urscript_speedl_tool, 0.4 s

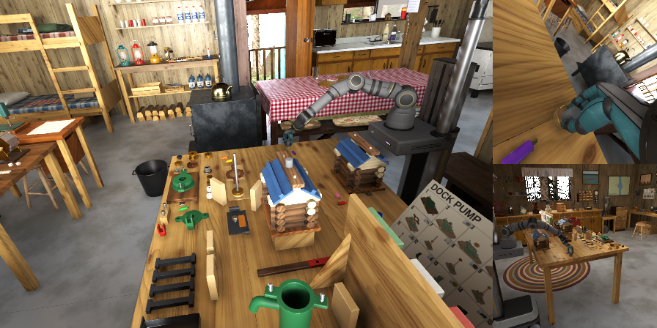R 207 714 1476, 0 100 0, -60 0 80, 19, tips 13 22 105, 18 55 106, 3 54 106. Base. Camera 1545, -3 49 87, 100 6 0

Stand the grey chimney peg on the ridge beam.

speedl(in_tool([0.000, 0.001, -0.028, 0.00, 0.00, 0.00]), a=5)
rq_move(242)
set_thumb([0.000, 0.006, -0.001])
set_index([0.000, -0.003, -0.001])
set_middle([0.000, 0.006, -0.002])
set_base([0.000, 0.000, 0.000])
